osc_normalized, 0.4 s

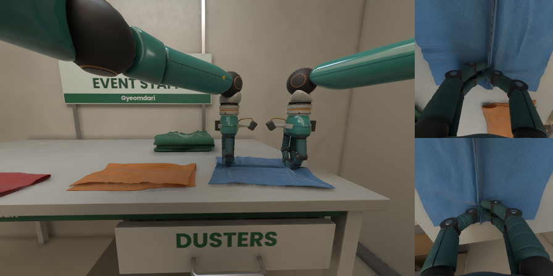R 585 -256 818, 2 0 -100, 99 -12 2, 0, tips 0 -8 144, 12 3 147, -12 2 147. L 608 -66 818, 1 -1 -100, -99 11 -2, 0, tips 0 9 145, 12 -3 147, -12 -3 146. Base. Head 0 9. Camera 186 0 959, 99 0 -15, 0 -100 0

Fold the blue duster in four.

[-0.004, -0.001, 0.065, -0.010, -0.006, -0.014, 1.00, 0.000, 0.000, 0.000, 0.000, 0.000, 0.000, 0.000, 0.000, 0.000, -0.001, 0.004, 0.073, -0.004, -0.020, -0.029, 1.00, 0.000, 0.000, 0.000, 0.000, 0.000, 0.000, 0.000, 0.000, 0.000, 0.000, 0.000, 0.000, 0.000, 0.000]
